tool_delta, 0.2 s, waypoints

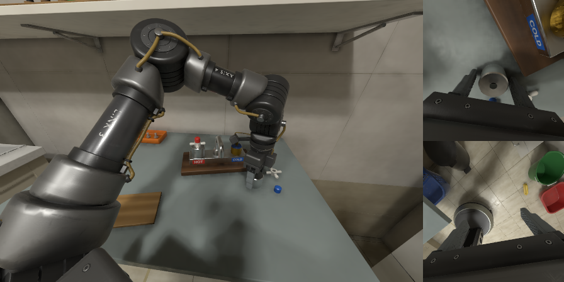R 502 249 18, 0 100 0, 86 0 -51, 110. L 147 346 354, 0 100 0, 64 0 77, 68. Base. Head 31 29. Camera 367, 0 49 87, 100 0 0

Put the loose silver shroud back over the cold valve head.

R499500500 L501499505500500500500 B500500500 E500500
